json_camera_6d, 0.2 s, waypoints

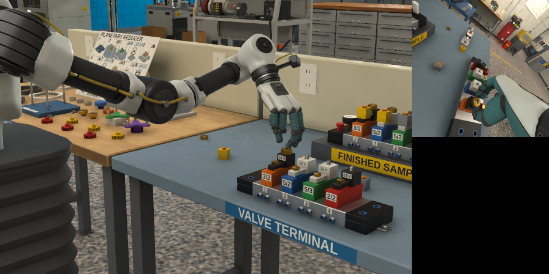R 188 7 1420, 0 96 27, 49 23 -84, 30, tips 15 24 124, 24 69 125, 6 69 125, -10 41 65, -22 40 59. Base. Camera 513, -1 -96 -26
{"arm": {"position": [0.188, 0.007, 1.420], "rotation": [0.870, -0.135, 0.474, 0.493, 0.229, -0.840], "gripper": 0.030, "thumb": [0.015, 0.024, 0.124], "index": [0.024, 0.069, 0.125], "middle": [0.006, 0.069, 0.125], "ring": [-0.010, 0.041, 0.065], "little": [-0.022, 0.040, 0.059]}, "base": [0.000, 0.000, 0.000]}

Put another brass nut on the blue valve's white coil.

{"arm": {"position": [0.187, 0.005, 1.426], "rotation": [0.681, -0.204, 0.703, 0.732, 0.174, -0.659], "gripper": 0.030, "thumb": [0.015, 0.025, 0.124], "index": [0.024, 0.070, 0.125], "middle": [0.006, 0.069, 0.125], "ring": [-0.010, 0.040, 0.066], "little": [-0.021, 0.039, 0.060]}, "base": [0.000, 0.000, 0.000]}
